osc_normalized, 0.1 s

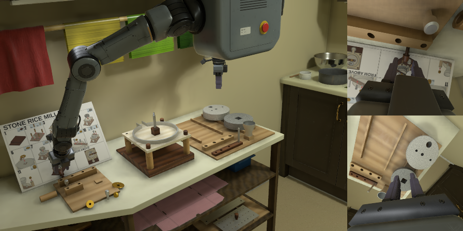R 385 -267 242, 0 1 -100, 67 -75 -1, 28. L 423 632 60, 54 2 -84, -3 100 0, 38. Base. Camera -901 904 776, 77 -51 -37, -57 -82 -6

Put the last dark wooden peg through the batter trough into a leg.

[0.000, 0.000, 0.000, 0.000, 0.000, 0.000, 0.41, 0.023, -0.001, -0.037, 0.000, 0.000, 0.000, 0.18, 0.000, 0.000, 0.000]
